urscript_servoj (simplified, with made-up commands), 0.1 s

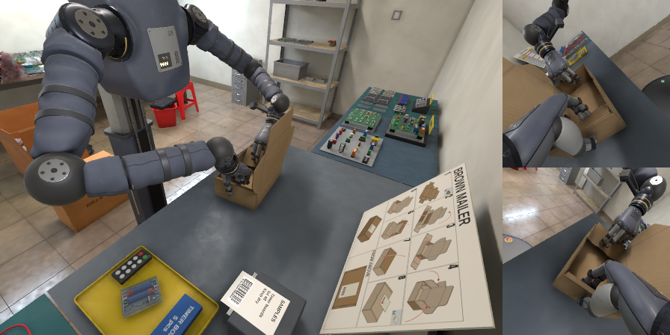R joints 35 48 -62 111 70 -58 -34, 393 -120 48, 0 -6 -100, 10 99 -6, 3, tips 16 35 124, 25 53 124, 5 54 122, -10 43 56, -22 42 51. L joints 42 44 -68 101 90 -54 -57, 415 88 56, -1 -10 -99, 10 99 -10, 37, tips 15 -22 124, 23 -73 125, 6 -74 124, -10 -41 63, -21 -39 57. Torso joints 767. Base. Camera 630 -656 557, -26 77 -58, 94 35 5
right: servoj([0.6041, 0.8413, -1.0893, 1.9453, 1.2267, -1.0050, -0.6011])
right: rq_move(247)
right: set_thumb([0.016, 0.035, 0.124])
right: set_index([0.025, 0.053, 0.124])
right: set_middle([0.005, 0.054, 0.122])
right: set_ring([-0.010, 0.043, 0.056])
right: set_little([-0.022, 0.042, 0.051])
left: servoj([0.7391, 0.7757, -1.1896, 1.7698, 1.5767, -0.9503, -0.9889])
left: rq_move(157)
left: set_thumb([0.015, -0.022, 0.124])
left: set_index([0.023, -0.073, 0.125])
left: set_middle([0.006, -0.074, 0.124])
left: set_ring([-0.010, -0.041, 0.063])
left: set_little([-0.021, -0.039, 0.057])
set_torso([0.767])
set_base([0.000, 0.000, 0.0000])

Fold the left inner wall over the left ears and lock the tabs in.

right: servoj([0.6038, 0.8420, -1.0886, 1.9458, 1.2283, -1.0037, -0.6017])
right: rq_move(255)
right: set_thumb([0.021, 0.068, 0.109])
right: set_index([0.019, 0.034, 0.113])
right: set_middle([0.005, 0.038, 0.112])
left: servoj([0.7368, 0.7771, -1.1890, 1.7666, 1.5799, -0.9500, -0.9955])
left: rq_move(197)
left: set_thumb([0.016, -0.032, 0.122])
left: set_index([0.023, -0.066, 0.124])
left: set_middle([0.006, -0.070, 0.124])
left: set_ring([-0.010, -0.041, 0.061])
left: set_little([-0.021, -0.040, 0.056])
set_base([0.000, 0.000, 0.0002])
